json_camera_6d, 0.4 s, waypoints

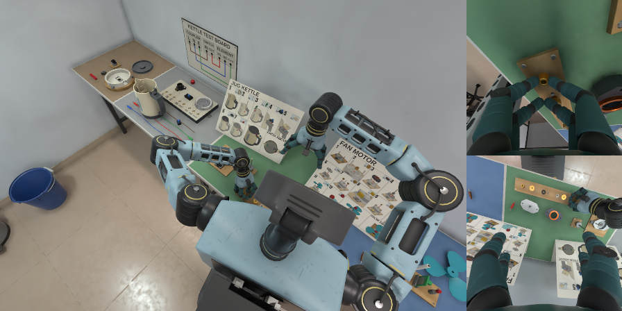R 243 -3 789, -2 56 83, -90 -38 23, 112, tips 19 -66 131, 19 66 131, -19 66 131, -19 -66 131. L 64 183 1066, 15 78 60, 87 -39 29, 11, tips 19 13 131, 19 -15 131, -19 -8 128, -19 8 128. Base. Camera 1020, 2 -56 -83
{"right": {"position": [0.243, -0.003, 0.789], "rotation": [-0.444, 0.738, -0.508, -0.896, -0.380, 0.230], "gripper": 0.112, "thumb": [0.019, -0.066, 0.131], "index": [0.019, 0.066, 0.131], "middle": [-0.019, 0.066, 0.131], "ring": [-0.019, -0.066, 0.131]}, "left": {"position": [0.064, 0.183, 1.066], "rotation": [-0.460, -0.485, 0.743, 0.875, -0.390, 0.287], "gripper": 0.011, "thumb": [0.019, 0.013, 0.131], "index": [0.019, -0.015, 0.131], "middle": [-0.019, -0.008, 0.128], "ring": [-0.019, 0.008, 0.128]}, "base": [0.000, 0.000, 0.000]}

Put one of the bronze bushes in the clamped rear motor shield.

{"right": {"position": [0.243, -0.003, 0.789], "rotation": [-0.444, 0.739, -0.507, -0.896, -0.381, 0.229], "gripper": 0.112, "thumb": [0.019, -0.066, 0.131], "index": [0.019, 0.066, 0.131], "middle": [-0.019, 0.066, 0.131], "ring": [-0.019, -0.066, 0.131]}, "left": {"position": [0.049, 0.121, 1.040], "rotation": [-0.511, -0.462, 0.725, 0.842, -0.439, 0.314], "gripper": 0.000, "thumb": [0.019, 0.006, 0.128], "index": [0.019, -0.006, 0.128], "middle": [-0.019, -0.007, 0.128], "ring": [-0.019, 0.007, 0.128]}, "base": [0.000, 0.000, 0.000]}
